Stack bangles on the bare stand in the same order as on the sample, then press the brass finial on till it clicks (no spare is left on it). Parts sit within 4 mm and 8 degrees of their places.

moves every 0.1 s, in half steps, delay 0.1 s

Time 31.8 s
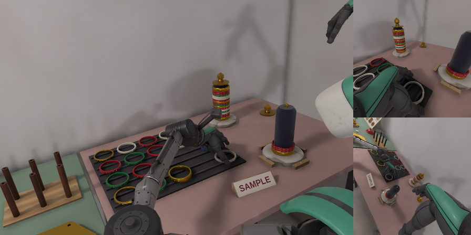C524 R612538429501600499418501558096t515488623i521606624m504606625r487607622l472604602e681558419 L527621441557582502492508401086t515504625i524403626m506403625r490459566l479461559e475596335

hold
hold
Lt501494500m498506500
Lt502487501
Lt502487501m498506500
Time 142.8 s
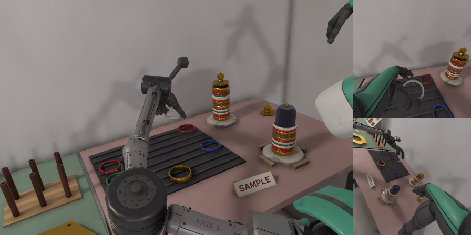C524 R612538429501600499418501558096t515488623i521606624m504606625r487607622l472604602e681557419 L492587457543582538556509417066t518488626i524403626m503410626r490460566l479461559e477578338

L603476480500526500500e506488508
L602476482500526500500
L602476482498524499500
L605478481499524498500
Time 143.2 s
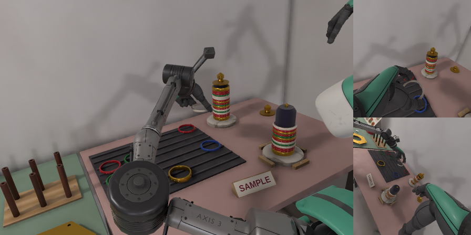C524 R612538429501600499418501558096t515488623i521606624m504606625r487607622l472604602e680558419 L517581452550582528537509408066t518488626i524403626m503410626r490460566l479461559e479575340

L607480479501524498500
L605484481500524500500e515480523
L605486481500522500500
L605488481500520500500
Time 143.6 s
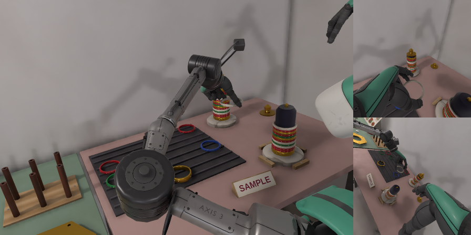C524 R612538429501600499418501558096t515488623i521606624m504606625r487607622l472604602e681557419 L540577448554582519521509403066t518488626i524403626m503410626r490460566l479461559e482571345

L605492481501518498500
L607494481501516498500
L602498482500514500500e525476530
L585500484
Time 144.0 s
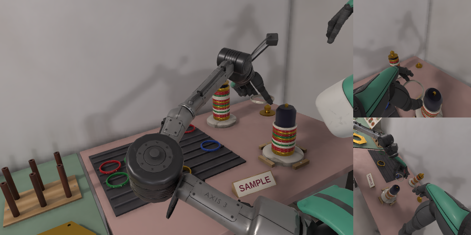C524 R612538429501600499418501558096t515488623i521606624m504606625r487607622l472604602e681558419 L560576444556582513510509401066t518488626i524403626m503410626r490460566l479461559e485569351

L564498486
L535500493
hold
L500500500
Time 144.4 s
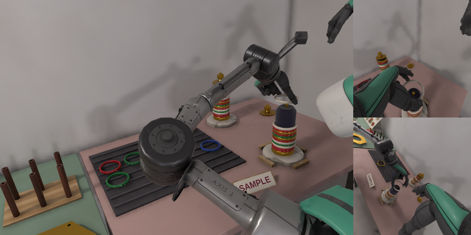C524 R612538429501600499418501558096t515488623i521606624m504606625r487607622l472604602e681557419 L574576442556582511506509401066t518488626i524403626m503410626r490460566l479461559e489565355

hold
L501500498
L499514498
L497530497
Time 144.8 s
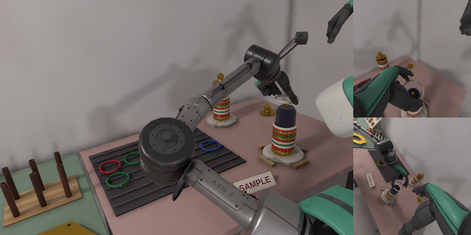C524 R612538429501600499418501558096t515488623i521606624m504606625r487607622l472604602e681557419 L574577442556582511507509401066t518488626i524403626m503410626r490460566l479461559e489565355

L497542497
L499548498
L501556498
L502558499e492516498
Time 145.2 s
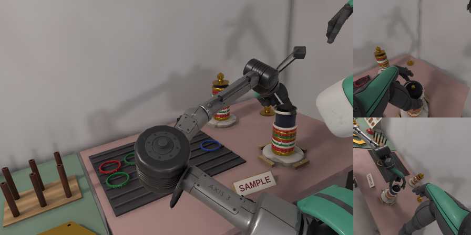C524 R612538429501600499418501558096t515488623i521606624m504606625r487607622l472604602e681557419 L574586441556582511507509401066t518488626i524403626m503410626r490460566l479461559e487568354

L500550500e491514495
L498534499e495508497
L501516498
hold
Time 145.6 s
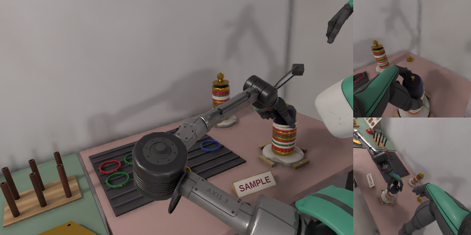C524 R612538429501600499418501558096t515488623i521606624m504606625r487607622l472604602e680558419 L574595442556582511506509401066t518488626i524403626m503410626r490460566l479461559e486571354

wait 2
Lt499496500m500504500
L500498500t500499500m500501500
L498490499t500501500m500499500
L494480498t500501500i500498500m500498500
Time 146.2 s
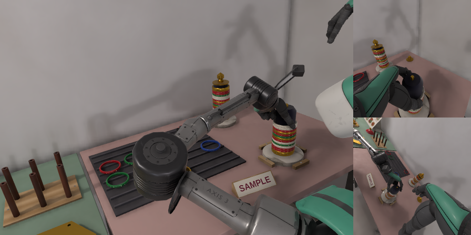C524 R612538429501600499418501558096t515488623i521606624m504606625r487607622l472604602e680558419 L574595441556582511506509401067t518488626i524403626m503410626r490460566l479461559e486571354

L492458500t500502500i500497500m500498500
L487438501t499508500i500496500m501494500
L471432500t498511499i500499500m502495500
L450440501t498511499i500502500
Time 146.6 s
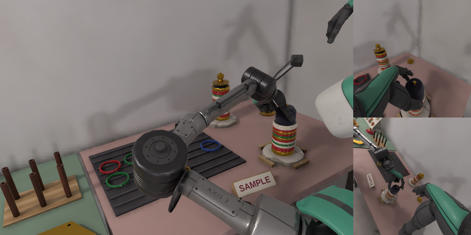C524 R612538429501600499418501558096t515488623i521606624m504606625r487607622l472604602e680558419 L572587441556582511507509401073t518491626i524399626m503406626r490460566l479461559e486570353

L424468504501496498500t498507499i500503500m502499500e482506468
L405496505500490500500t499505499i500502500e473516455
L397514505500486500500e474522458
L397522505500482500500e473526453
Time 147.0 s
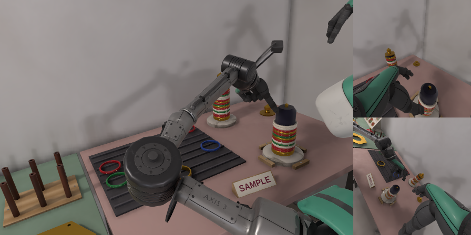C524 R612538429501600499418501558096t515488623i521606624m504606625r487607622l472604602e681558419 L557580442556582513510509401085t516502625i524402626m506403626r490460566l479461559e483571347

L399526504500480500500e477524454
L401528504500478500500e480524457
L401530504500476500500e484520458
L401530504499474502500
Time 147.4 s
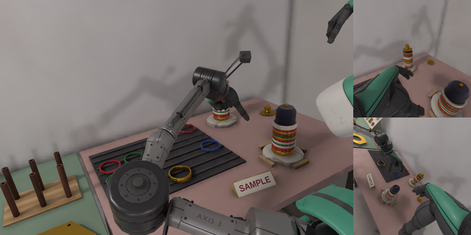C524 R612538429501600499418501558096t515488623i521606624m504606625r487607622l472604602e681557419 L535585443554582521524509403086t515504625i524402626m506403626r490460566l479461559e478576337

L401528504499474502500
L403532505500474500500
L403532505500472500500
L403532505500472500500
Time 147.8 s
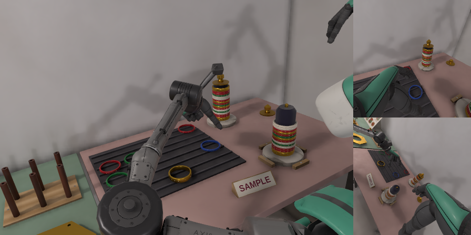C524 R612538429501600499418501558096t515488623i521606624m504606625r487607622l472604602e681558419 L511593445548582532544509411086t515504625i524402626m506403626r490460566l479461559e475582328

L401532504500472500500e496510478
L403534505500474500500e497508481
L403532505499474502500e498508485
L403534505499476502500
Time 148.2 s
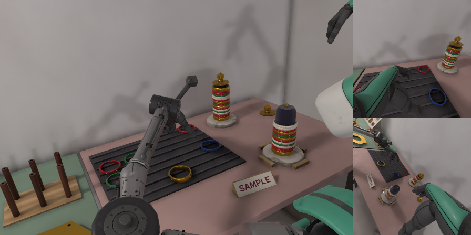C524 R612538429501600499418501558096t515488623i521606624m504606625r487607622l472604602e681558419 L493599446542582539559508420086t515504625i524402626m506403626r490460566l479461559e474583325

L403534505500476500500
L403534505500478500500
L403534505500480500500
L405534505501482502500
